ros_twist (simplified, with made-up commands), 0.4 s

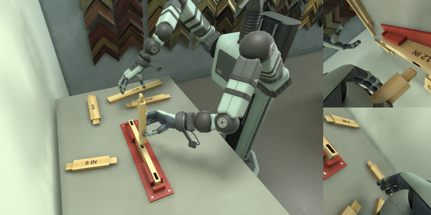R 557 -74 108, 0 0 -100, 100 0 0, 81, tips 13 -10 103, 18 89 104, 3 90 105, -11 90 102. L 605 206 131, 97 2 -26, -1 100 3, 23, tips 13 -21 104, 17 -56 105, 4 -56 105, -11 -55 102. Base. Camera 754 688 637, -31 -71 -63, -92 39 1

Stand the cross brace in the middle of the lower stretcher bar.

right_twist: {linear: {x: 0.001, y: 0.001, z: 0.000}, angular: {x: 0.00, y: 0.00, z: 0.00}}
right_gripper: {position: 0.081}
right_thumb: {thumb_x: 0.000, thumb_y: 0.000, thumb_z: 0.000}
right_index: {index_x: 0.000, index_y: 0.000, index_z: 0.000}
right_middle: {middle_x: 0.000, middle_y: 0.000, middle_z: 0.000}
right_ring: {ring_x: 0.000, ring_y: 0.000, ring_z: 0.000}
left_twist: {linear: {x: 0.002, y: 0.000, z: -0.005}, angular: {x: 0.03, y: -0.02, z: -0.03}}
left_gripper: {position: 0.007}
left_thumb: {thumb_x: 0.000, thumb_y: 0.000, thumb_z: 0.000}
left_index: {index_x: 0.000, index_y: 0.000, index_z: 0.000}
left_middle: {middle_x: 0.000, middle_y: 0.000, middle_z: 0.000}
left_ring: {ring_x: 0.000, ring_y: 0.000, ring_z: 0.000}
cmd_vel: {linear: {x: 0.000, y: 0.000}, angular: {z: 0.000}}
